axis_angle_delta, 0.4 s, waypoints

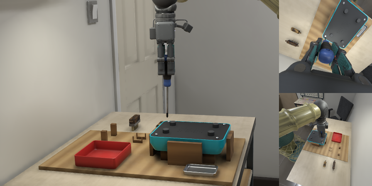R 677 -38 1118, 1 0 -100, -14 99 0, 30. Base. Camera 394 1362 1339, 25 -95 -20, -97 -25 -4

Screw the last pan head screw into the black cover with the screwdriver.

position: 0.1 -0.1 0.1; rotation: -0.01 0.00 1.00 50.2; gripper: 0.0
base: 0.0 0.0 0.0
